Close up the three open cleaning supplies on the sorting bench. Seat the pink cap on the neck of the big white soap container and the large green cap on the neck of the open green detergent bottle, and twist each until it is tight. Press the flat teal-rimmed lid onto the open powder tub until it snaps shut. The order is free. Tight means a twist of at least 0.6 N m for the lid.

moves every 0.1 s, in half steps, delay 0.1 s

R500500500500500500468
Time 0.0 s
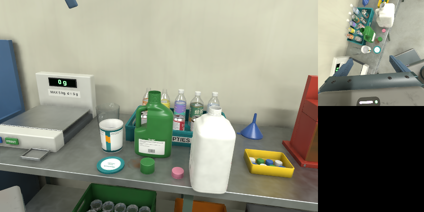C520 R452482398527587541524535409110e435456290

R509516501501506503500
R522542502502514508500
R537568504503526514500
R547586503508538519500
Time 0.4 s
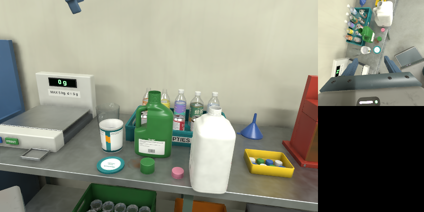C520 R455488399527588540517536408078e435456290

R552596503507548523500
R552598503508554526500
R551598505508558526500
R552598506510562527500
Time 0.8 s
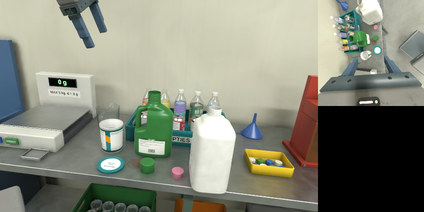C520 R466508399525590535478541412078e434456292

R551598508509568528500
R553596509509572528500
R554596511507574527500
R554594511507578527500
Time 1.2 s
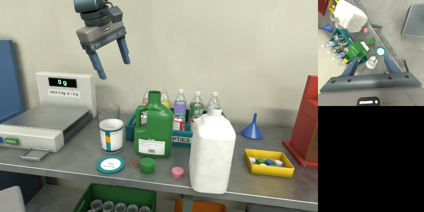C520 R477528401522593529431536437078e434456302

R556596512507580527500
R556594515506582525500
R557592518505584522500
R556590520505584522500e519528600
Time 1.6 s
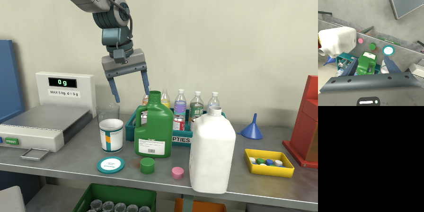C520 R489548404519596521403521489078e437458319

R557592522505584519500
R557590525504582516500
R559590526502582515500
R559588526503580514500
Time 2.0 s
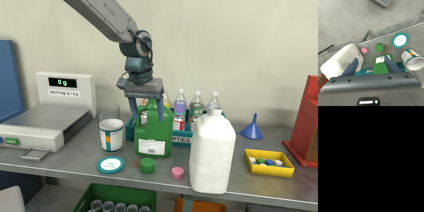C520 R501567409515598513412507547078e442465340

R558586528502576513500
R558586528501574510500
R560588529500570507500
R561588530500566507500
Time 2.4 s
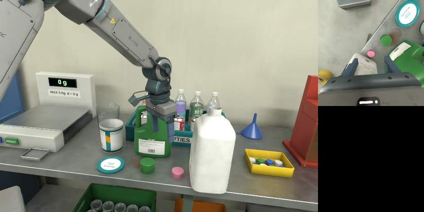C520 R513586415512599506450501587078e449478360

R556588527500558504500
R548592522500552504500
R530586516501542503500
R516574508500532500500
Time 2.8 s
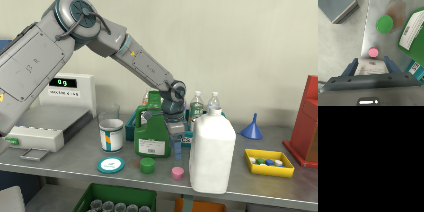C520 R524605420509600501489500599078e458497375

R506548501500518500500e503538523
R500520500500508500500
hold
hold
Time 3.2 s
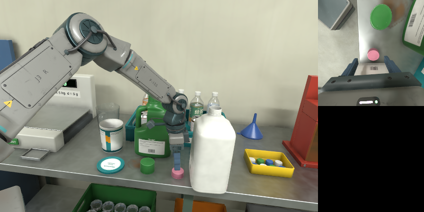C520 R525613421509600500501500600078e460506380

R502502501
R507518509
R511538513
R510552511
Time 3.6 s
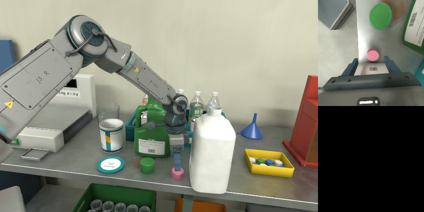C520 R526616422509600500501500600078e460507380

R504558505
R501548503
R500534500
R500518500
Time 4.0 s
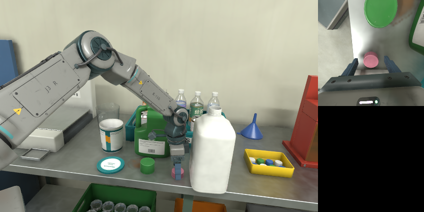C520 R527626423509600499501501600078e464515383

hold
hold
hold
R500500500500500500460
R500500500500500500460
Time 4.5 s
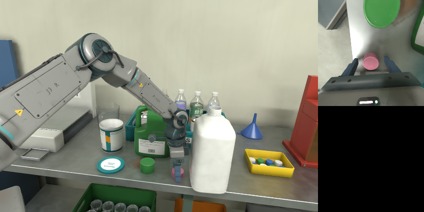C520 R527628423509600500501500600078e464516384

R500500500500500500460
R501498498500500500460
R501498498500500500490
R500500500500500500490
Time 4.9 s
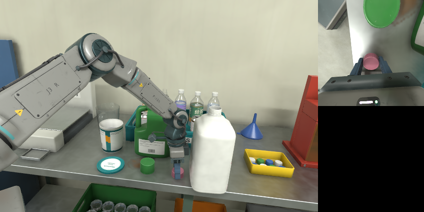C520 R527628423509600500501500600047e464516384

R500500500500500500490
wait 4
R500496500
R500484500e499484502
R500470500e499468502
R500466500e500464500
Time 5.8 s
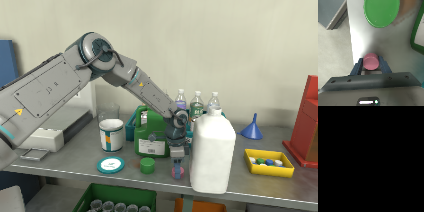C520 R527626423509600499501500600047e464515384

R500478500e500478500
R500492500
hold
hold
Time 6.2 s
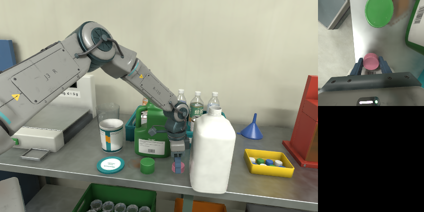C520 R527622423509600500501500600047e464510384

hold
R493472491
R488444486500496500500
R481418477498474499500
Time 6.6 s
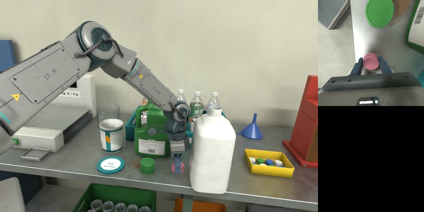C520 R526620423509600499501500600047e463508383

R479414473496448500500
R480418474491424499500
R483428478489412498500
R484438481489408498500
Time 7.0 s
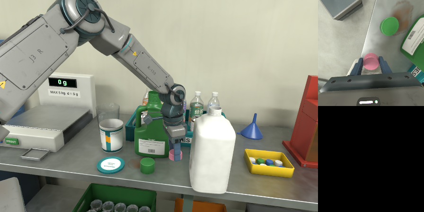C520 R522603418510600500468503595047e460493376

R485442482489408498500
R490444482488408497500e496456460
R490446485488406497500e498460461
R494448487487406499500e502464462
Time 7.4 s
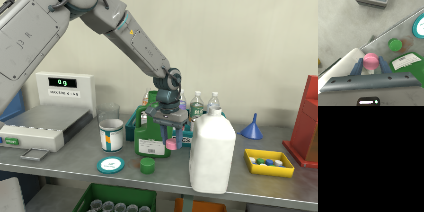C520 R520591414512599500417510554047e459481366

R497448489487408499500
R501448491485408498500
R504448493485408498500
R511446497485408498500
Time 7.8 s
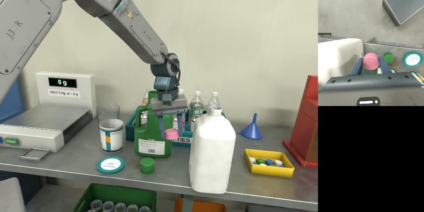C520 R519580412514599499402514489047e460474358

R516446500485408498500
R522446506484408500500
R531446511484408500500
R541446518484408500500
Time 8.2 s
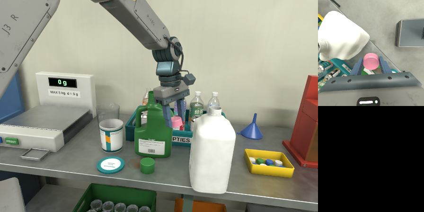C520 R521568412517599499430511429047e463470351

R549446523484410500500
R563448531487430499500
R572452536492454498500
R567462536497478498500
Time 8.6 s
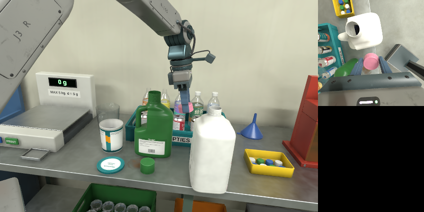C520 R532557416518598498483502401047e471473350

R552472529
R529486518500500500500
R510496506
hold
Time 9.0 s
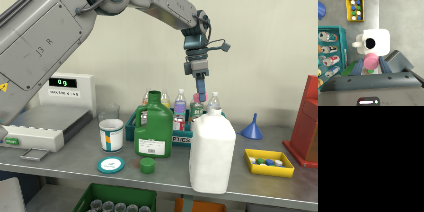C520 R543551422519598499493500400047e478481355

hold
R523508497
R543516495
R554522493
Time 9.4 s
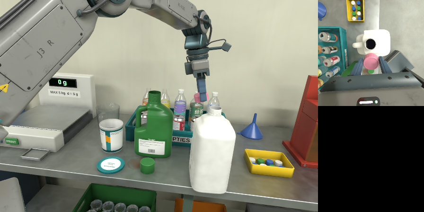C520 R544551422519598499493500400047e479482355

R548520494
R530518497
R514516499
R507510500
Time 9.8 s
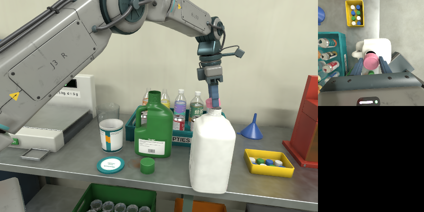C520 R554556421519598499493500400047e485489357

R507504500
R507500500
R507500500
R505502499501500510500
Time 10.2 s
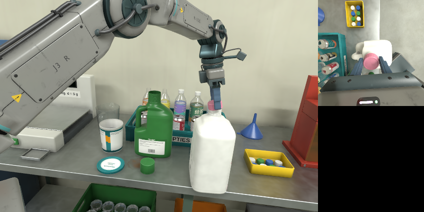C520 R555557421519598499493500400047e486490357

R507504500502500520500
R507510500502500524500
R504510500502500524500
R503512499502500524500
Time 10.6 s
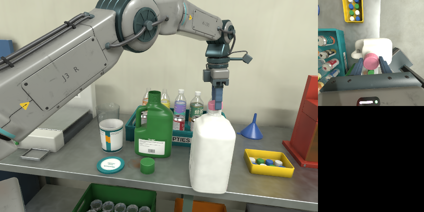C520 R555557421506600500493500400047e491497358

R502514501501500522500
R500510500501500514500
R498504499
hold
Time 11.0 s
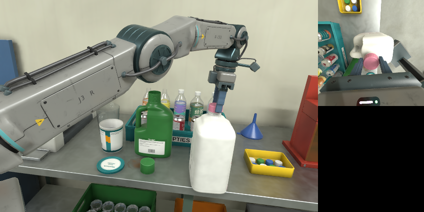C520 R556560421491600500493500400047e498510360

hold
hold
R500508500
R498516499500506500500
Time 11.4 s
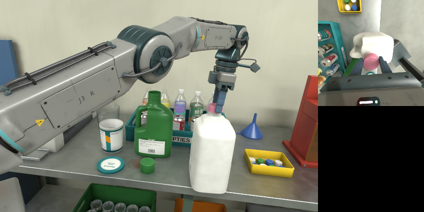C520 R556560421491600500493500400047e498510360

R501514498500528500500
R501512498498556499500
R501514498498584499500
R501516498498604499500
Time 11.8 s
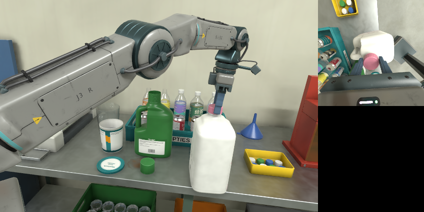C520 R555561421492600503474501403047e497506358

R500518500498614499500
R500520500498616499500e470464503
R500520500498616499500
R500522500498616499500
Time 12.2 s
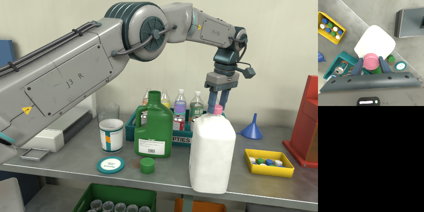C520 R555561421495600508414500448046e493498357

R500524500498616499500
R501526503498616499500
R501526503498616499500
R502528504498616499500
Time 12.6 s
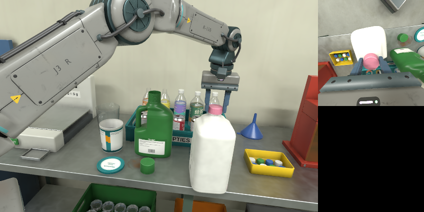C520 R555561421502600509404500528047e487493359

R502530504498616499500
R502532504498616499500
R504532505498616499500
R504534505497616501500
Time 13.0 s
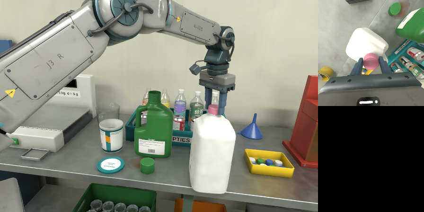C520 R554561421508600505454499589047e482494363

R505536503497616501500
R507536504498616499500
R507538504498616499500
R507538504500616500500
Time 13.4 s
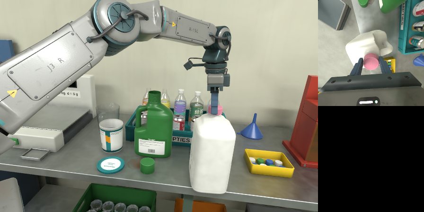C520 R554561422509600498534499594047e481499368

R507538504500616500500
R508538502500614500500
R508538502500600500500
R506538501500582500500
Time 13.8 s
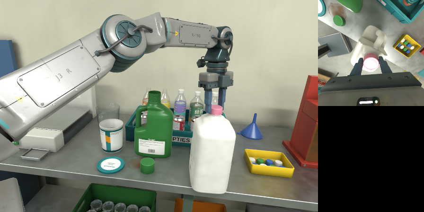C520 R554562422504600492592499540047e485508371

R506538501500564500500
R506538501499552502500
R506536501499544502500
R506534501500538500500
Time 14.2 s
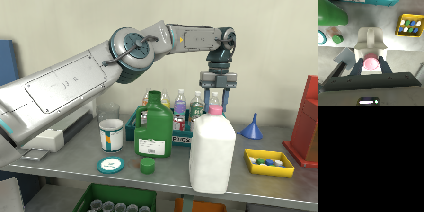C520 R555562422500600491600499497047e489514370

R504532500500528500500
R504532500500520500500
hold
hold
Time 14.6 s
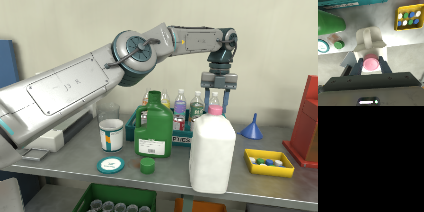C520 R555563422499600492598499482047e490514370

R502516501499504502500
R500502500499500502500
R500498500
R500498500499502502540
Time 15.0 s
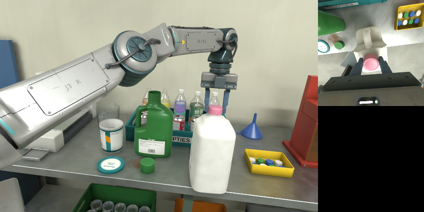C520 R555563422499600491598499482046e489514370

R500498500500502500540
R498500499499500502530
hold
R500500500502500501500
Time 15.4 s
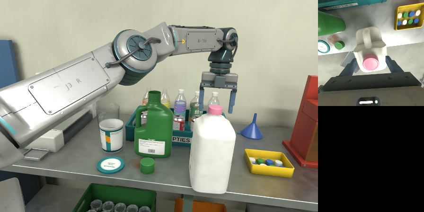C520 R555562422499600491598500482086e490514370

R502488501510500499500
R497470501516500496500
R491450499514500497500
R483438501505498499500e479464497
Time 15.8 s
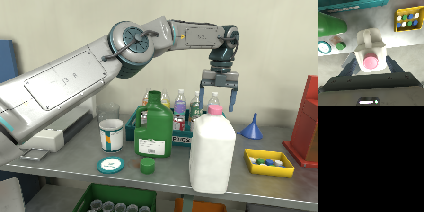C520 R555560422499600497598500482088e486507369

R459436506502488501500e460458504
R427442512500470500500e431436505
R403458514500442500500
R398478514500420500500
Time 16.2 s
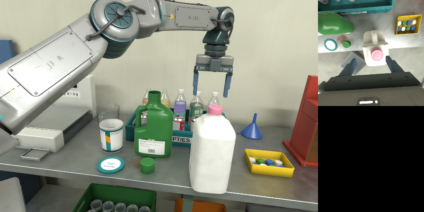C520 R547547423500600500600500491088e477497369

R407494512499408502500
R414498511499402502500
R419506510499402502500
R424512510500402500500
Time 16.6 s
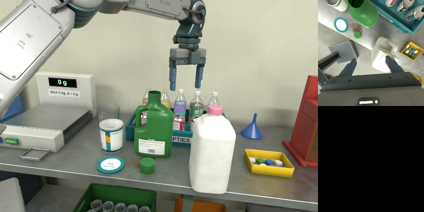C520 R527544426500600500586500552088e462483367

R431522510500402500500
R437530508499402502500
R445542506499402502500
R454550507499402502500
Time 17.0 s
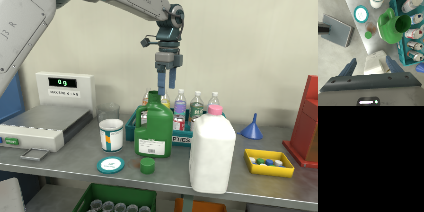C520 R512548428500600500531500595088e455476363

R462558505500402500500
R469566505500402500500e501502503
R476572502499404502500
R480576502499404502500
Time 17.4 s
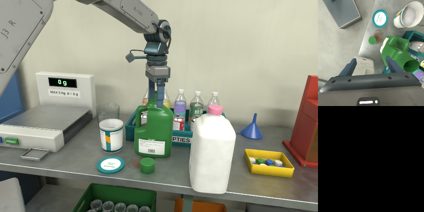C520 R503560429500600500462500592088e454475361

R487582502499402502500
R490588501500402500500
R490598501500406500500
R488606500500418500500
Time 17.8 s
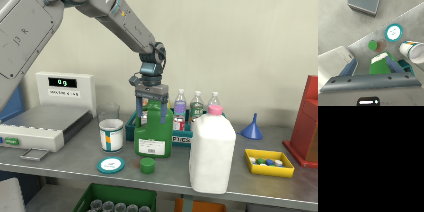C520 R500577430500600500411500546088e459478364

R490610501500448500500
R493606500500478500500
R496590500
R498570499
